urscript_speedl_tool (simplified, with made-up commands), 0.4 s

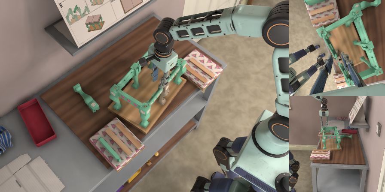R 79 955 654, -2 100 0, -68 -1 73, 34. Base. Camera 1966, 2 85 52, 100 -2 0

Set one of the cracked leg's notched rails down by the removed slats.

speedl(in_tool([-0.211, 0.016, 0.006, 0.00, -0.01, -0.43]), a=5)
rq_move(192)
set_base([0.000, 0.000, 0.000])
